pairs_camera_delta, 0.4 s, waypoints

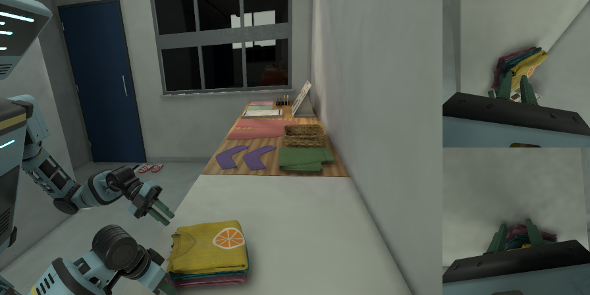R -139 348 690, 37 70 61, -75 -16 64, 40. L -167 221 865, 79 57 -22, 55 -82 -16, 18. Base. Camera 556, -7 -95 -31

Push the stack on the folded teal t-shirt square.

R: position x=+7 y=-2 z=+8 rotation rx=+0.0 ry=-0.8 rz=-0.5 | L: position x=+0 y=+0 z=+0 | base forward=+0 left=+0 turn_left=+0.0
